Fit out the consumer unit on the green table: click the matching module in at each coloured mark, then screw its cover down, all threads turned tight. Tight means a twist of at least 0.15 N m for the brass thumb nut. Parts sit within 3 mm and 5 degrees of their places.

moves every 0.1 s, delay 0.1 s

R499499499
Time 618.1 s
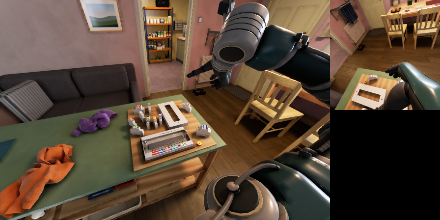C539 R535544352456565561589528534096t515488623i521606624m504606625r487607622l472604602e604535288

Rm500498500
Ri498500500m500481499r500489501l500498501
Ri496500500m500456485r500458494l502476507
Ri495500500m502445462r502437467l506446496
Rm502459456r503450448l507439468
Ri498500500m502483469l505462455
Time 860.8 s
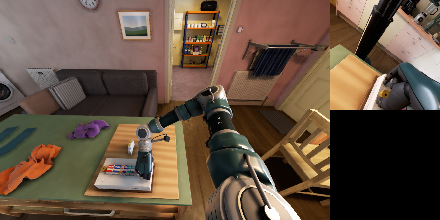C539 R481649309501600500496500400018t514523625i515568626m506543574r490540566l479540559e547561339

R493500516
R485500505t499500500
R482500499t500499500e484500503
R482499499e483498503
R487500491
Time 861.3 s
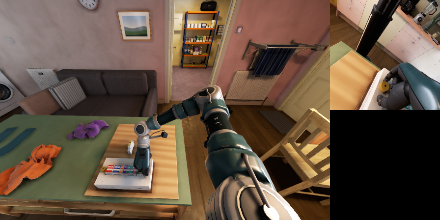C539 R476649314501600499497499400018t515525624i515573626m506543575r490540566l479540559e544562340

R495500481i500495499
R506499482
R513499491i499500500
R517500496i500501500
R518500497t503504500
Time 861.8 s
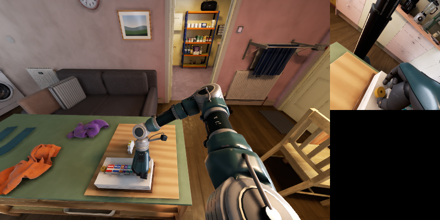C539 R477648309501600500496500400020t513521624i515568625m506543574r490540566l479540559e543560340

R513500508t503506500
R505499519t502506500
R494500516t500501500e495499501
R485500505e485498503
R481500499
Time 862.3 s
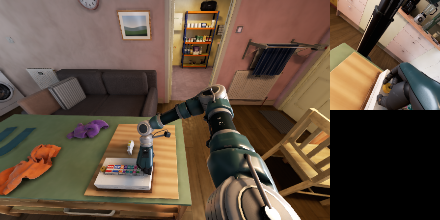C539 R480649314501600499496499400016t516526624i516570625m506543575r490540566l479540559e547561339

R481500499i499497500
R488500491
R496500481i500494499
R506499482i500498500
R513499491
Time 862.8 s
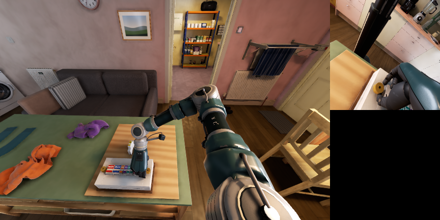C539 R475649309501600500496500400016t515525625i515568625m506543574r490540566l479540559e541561340

R517499496i500501500
R518500497
R513499507t504505499
R505499519t503506499e506498499
R494500517t501502500e495499501
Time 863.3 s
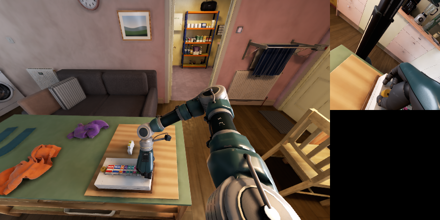C539 R481649311501600500496500400016t515525624i515569625m506543575r490540566l479540559e548561339

R485500505t499500500e486499503
R482500499t499499500
R481500499
R488500491i499495499
R496500480i500494499
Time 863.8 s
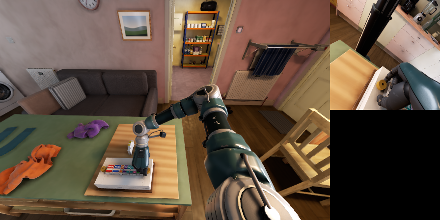C539 R475649314501600500496500400017t515525624i515572626m506543575r490540566l479540559e542561340

R505499482i500497500
R512499491i500499500
R517499496i500501500
R519500497
R514500508t504506500e512496498
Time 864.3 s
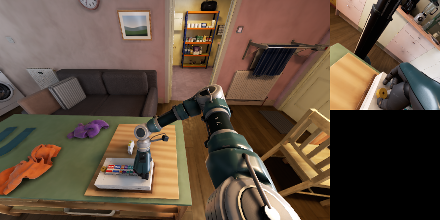C539 R479649308501600500496500400021t512520625i515568625m506543574r490540566l479540559e545561339

R505499519t503506500
R493499517t501502500
R486500504t500499500
R486500493
R489500490
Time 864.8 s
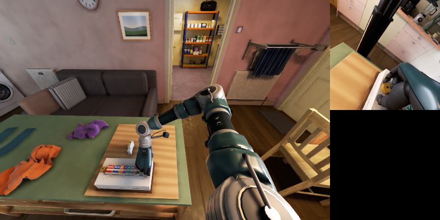C539 R478649313501600499496499400017t516526624i516572626m506543575r490540566l479540559e545561339

R496500492i499496500
hold
R501500498i500499500
R500500498
R500500497
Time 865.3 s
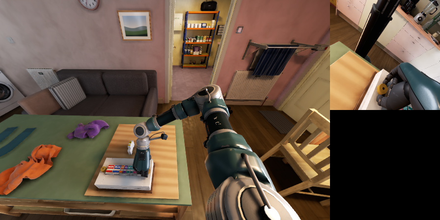C539 R477649311501600500496500400016t516525624i515568625m506543574r490540566l479540559e543561340

R500499494
R503499490
R509500489
R514500493t500502500
R512500507t501505499
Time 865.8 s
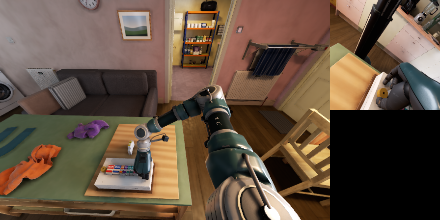C539 R479649308501600500496500400020t514521625i515568625m506543574r490540566l479540559e545561339

R505499520t501505499e506498499
R494499517e495499501
R485500505t500500501e485499503
R481500498t500499500
R481500499t500499500
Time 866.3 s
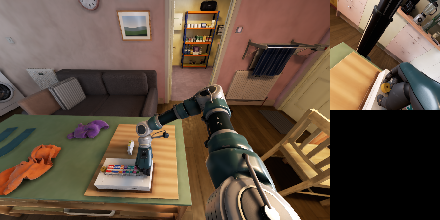C539 R478649313502600499496499400017t515525625i515572626m506543575r490540566l479540559e545561340

R488500491
R496500481i500495499
R506499482i500498500
R512499491
R517499496i500501500
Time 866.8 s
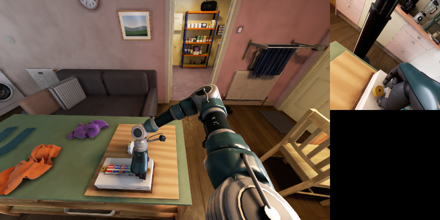C539 R476649309501600500496500400018t513523624i515568625m506543574r490540566l479540559e541561340

R518500497t503504500
R514500507t504506500
R505499519t503506499e505499499
R493499517t501502500e495499501
R485500506t499500500e485499503
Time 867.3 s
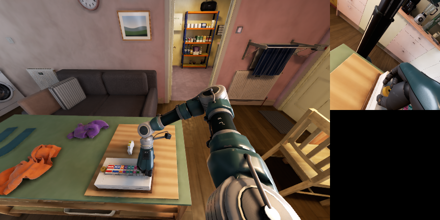C539 R481649314501600500496500400015t516526624i515569625m506543575r490540566l479540559e547561339

R482500499t499499500
R482499499t499499500i499496500
R487499490
R495500480i500494499
R506500482
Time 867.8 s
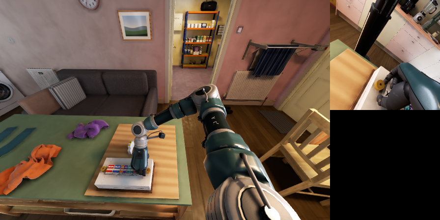C539 R474649311501600500496500400016t515525624i515569626m506543574r490540566l479540559e541561340

R513499491i500500499
R517499496i500501500
R518500497
R514500507t505506500
R505499519t504506499e506499499
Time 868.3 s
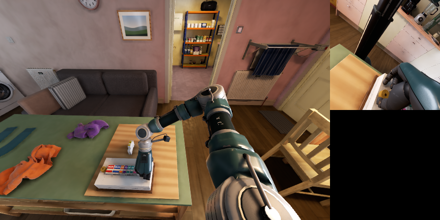C539 R481649308501600500496500400019t514522625i515568625m506543575r490540566l479540559e546561339

R493499517t501502499e495499501
R485500506t499500500e484499503
R481500499
R481500499
R488500490i500495499
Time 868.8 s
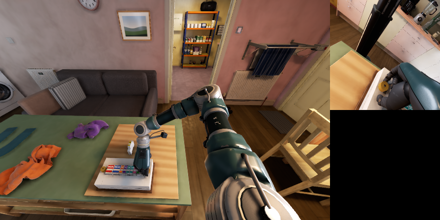C539 R476649314501600499497500400018t515525624i515573626m506543575r490540566l479540559e543561340

R496500480i500494500
R506499482i500498500
R512499491
R517500496i500501500
R519500497
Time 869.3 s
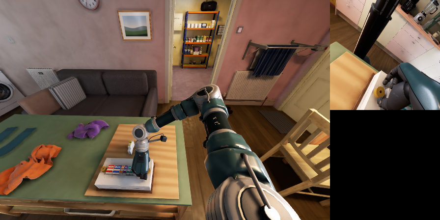C539 R477649309501600500496500400019t511521625i515568625m506543574r490540566l479540559e543561340

R514499508t505505499
R505499519t504506499e506499499
R493500516t501502500e493498502
R486500504500498500500t499500500
R486500493500490500500
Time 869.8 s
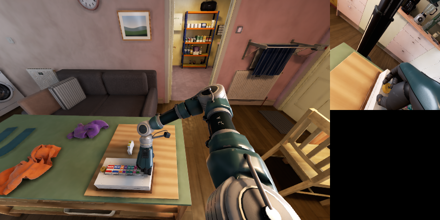C539 R479649314501600499496499400016t516526624i516570626m506543575r490540566l479540559e546560339

R490499490500481500500t499499500
R495500492500474500500i499497499
R499500495500472500500e475498502
R501500498500481500500e483497501
hold
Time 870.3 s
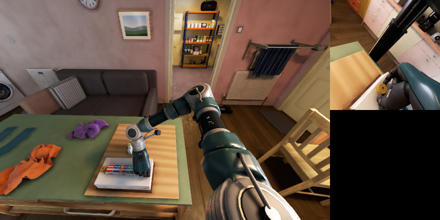C539 R477649311501600499533499406016t515525624i515568625m506543574r490540566l479540559e535561341

hold
hold
R499499499500511500500
R500499498500522500500
R502499495500528501500
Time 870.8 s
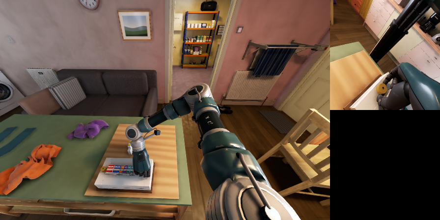C539 R477649311501600499526499403016t515525624i515568625m506543574r490540566l479540559e534560341

R504499491500526501500
R509499490500517501500
R514499493500507500500e519496497
R512499507t502504500
R504499520t501504499
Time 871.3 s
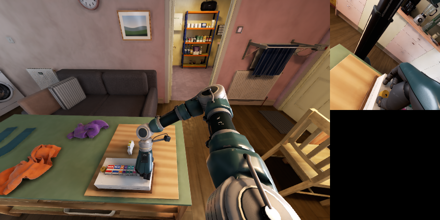C539 R481649309500600499496499400018t514523625i515568625m506543574r490540566l479540559e547560339

R494500517t500501500
R486500505
R482500499
R480499499
R484499491
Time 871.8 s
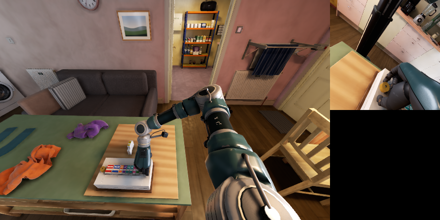C539 R476649314500600499497499400019t515525625i515573626m506543575r490540566l479540559e543561340

R494500481i500494500
R506500482e505496500
R513499491i500499500
R517499496i500501500
R519499497t503503500i500501500
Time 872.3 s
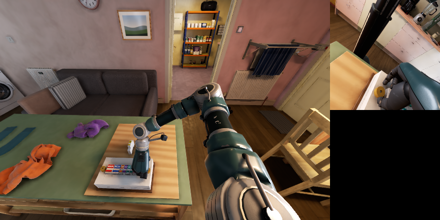C539 R477648309500600500496500400019t511522625i515568625m506543574r490540566l479540559e543559340

R514500507t505505499
R505499519t503506499
R493500517t501501500
R486500504500498500500
R486500493500490500500t499499500
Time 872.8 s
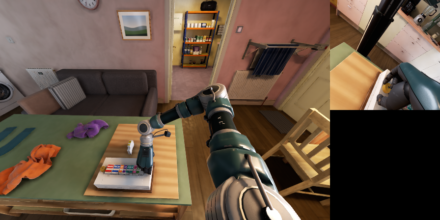C539 R480648314500600499497499400016t516526624i515570626m506543575r490540566l479540559e547560339

R489500490501481500500e473498504
R494500492501474500500i500496499e472498503
R498499495500472500500e473499502
R501500498500481500500i500499500
hold
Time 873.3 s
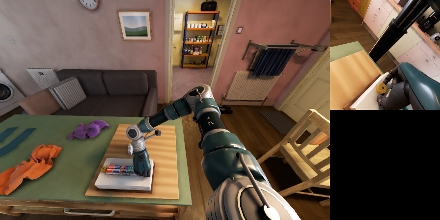C539 R477650311500600499533499406016t515525624i515568625m506543574r490540566l479540559e535561341

hold
R500499498
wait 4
R500499498
hold
hold
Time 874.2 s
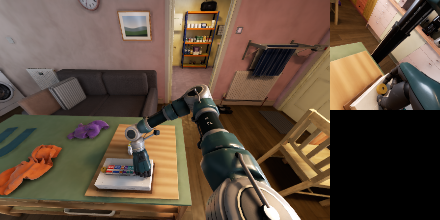C539 R477650311500600499535499406016t515525624i515568626m506543574r490540566l479540559e533561341

hold
Rt500504500i500495500
R499500499
Rt500504500i500494500
Rt500504500i500499499
hold
Rt500504499i501492498
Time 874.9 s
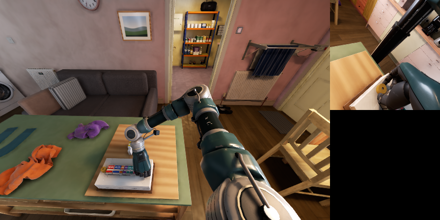C539 R477650311500600499535499406010t515530624i515566626m506543575r490540566l479540559e533561341

Rt501516495i503478494m500500497r500501498l500500498
R500499498t503528488i506467486r500500497
Rt504532486i507464483m500500497r500500497l500500497
Rt504532485m500500497r500500497
Rm500500497r500500497l501501498
Rm500500497r500500497l501501498
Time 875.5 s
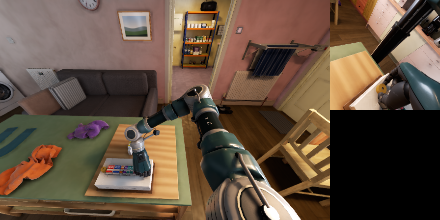C539 R477650311500600499535499406007t515532624i515563625m507543571r490540563l479540556e533561341

R500499499500501500500m500500497r500500497l500501498
R500499499500510500500
R501499499500519500500m500500497r500501497l500500498
R502499499500516500500
Rt507532486m500500497l500501498
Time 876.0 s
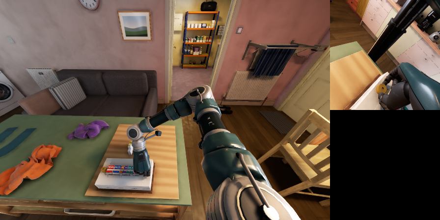C539 R477650311500600499523499403007t513532624i515563625m507544566r490540559l479541554e537562341

Rm500501498r499501499l500501498
R501499499501500500500
hold
Ri507467484m500501499r500501499
R502499500500502500500
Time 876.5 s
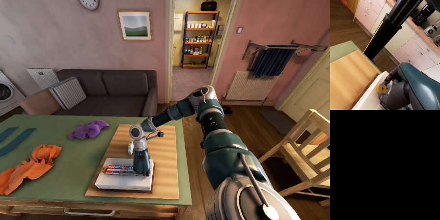C539 R477650311500600499517499402007t513532624i515562625m507545563r490541557l478542551e539562340

R504499500500510500500e510498499
R505499499500517500500e516497498
R505499499501514499500e515498498
Rt511532485r500501499e507500499
hold
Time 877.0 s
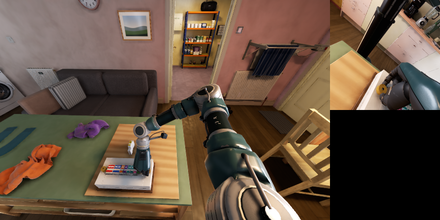C539 R477649311499600499501499400007t509532623i515562625m507545563r490542556l478542551e544560340

R503499499500500500500
Rt514532485
hold
R504499499500501499500
R505499498500507499500
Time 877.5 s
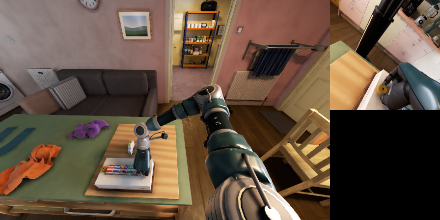C539 R477649311499600499500499400007t510532623i515562625m507545563r490543556l478542551e544561340

R507499498500513499500
R507499498501511500500t515532485i507468485
hold
R505499498500502499500t518533485
hold
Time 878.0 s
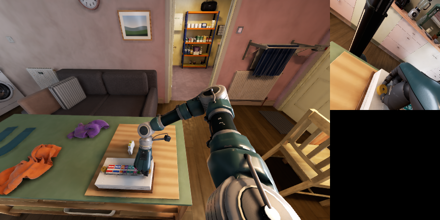C539 R478649311499600499487499401007t508532623i515562625m507545563r490543556l478542551e549561339

hold
R507499497500505499500t519533484
R508499496500510499500
R509499496500509499500
Rt510531486i507466483
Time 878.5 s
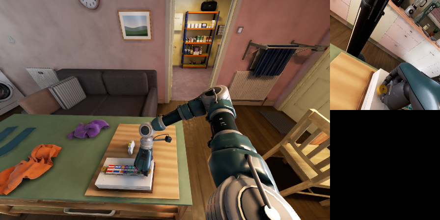C539 R478649311499600499479499402007t509532623i515562625m507545563r490543556l478542551e552561338

hold
hold
R506499496500506499500e505496499
R507499496500511499500
R507499496500509499500
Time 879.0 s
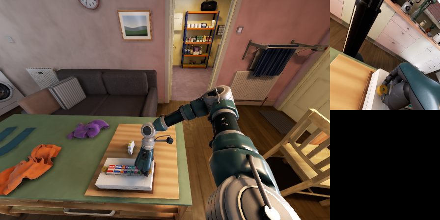C539 R479649311499600499473499404006t506533623i515562625m507545563r490543556l478542551e553560338

R506499496
Rt516531487
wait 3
Rt518531487i507467484
hold
hold
Rt510517495i503483494
Rt499500500i500500501
Rt500499500i500501500
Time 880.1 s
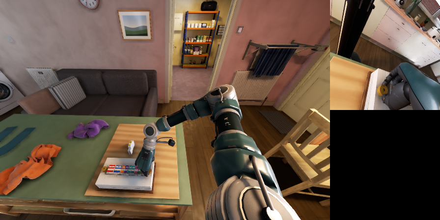C539 R479648310499600499465499406007t504532623i515562625m507545562r490543556l478542551e556560337

Rt501499500i500501500
Rt503499500i500501499
Rt502499500i500503500
Rt506495501i500505500m500499504r500499504l500499503
Rt510495501r500499503
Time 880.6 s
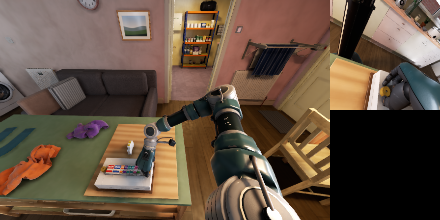C539 R480648310500600499465499406012t503528623i515565625m507545562r490543556l478542551e554560337

Rt511496501m500500506r500498507l501498506
Rt506499501m499500506r500499504
Rt502501501r500500504l500500503
Rr500500502l500500502
Rm500500502r500500502l500500502
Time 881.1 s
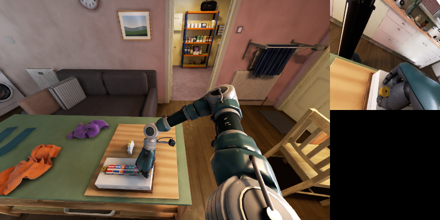C539 R480648310500600499466499406018t515524624i515569626m506544571r490541563l479540557e554560337

Rm500500502r500500502
Rm500500502r500500502
Rm500500502r500499501
Rr500499501
hold
hold
R500500499
Rl500499501
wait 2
R499499499501487500500
R497499500501473500500
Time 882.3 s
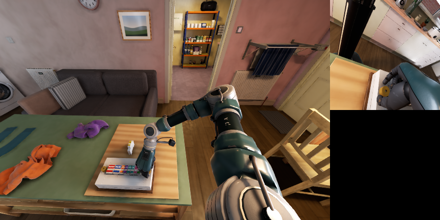C539 R480649310500600499466499406017t515525625i515569626m506544574r490540566l478539560e553560338

R495500500500466500500e464501508
R495500500500466499500
R495499500500466500500
R496499500500469500500
R498500500500480500500
